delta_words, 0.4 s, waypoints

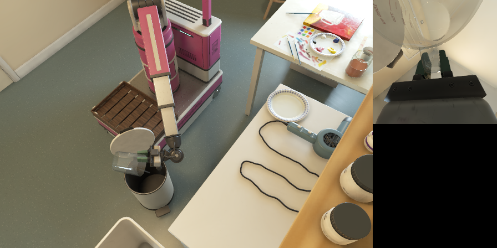R -334 1226 581, -99 -16 -6, 7 0 -100, 22. Camera 1792, -7 85 53, 100 8 0

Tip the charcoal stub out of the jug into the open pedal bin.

R right 26 down 11 away 2 tipnear 1 tipleft 9 close 22
